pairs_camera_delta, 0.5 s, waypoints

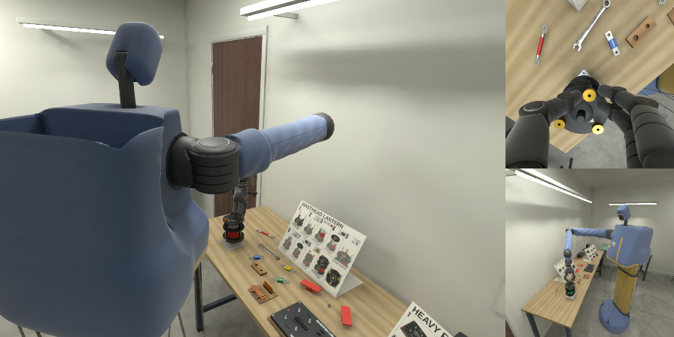R -63 256 1554, -3 95 32, -31 29 -90, 25, tips 0 -24 176, 15 23 178, -15 23 178. Base. Camera 1780, 3 -95 -32

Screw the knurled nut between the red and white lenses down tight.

rotation rx=+2.2 ry=-53.7 rz=-18.2 thumb thumb_x=+0 thumb_y=+0 thumb_z=+0 index index_x=+0 index_y=+0 index_z=+0 middle middle_x=+0 middle_y=-1 middle_z=+0 | base forward=+0 left=+0 turn_left=+0.0
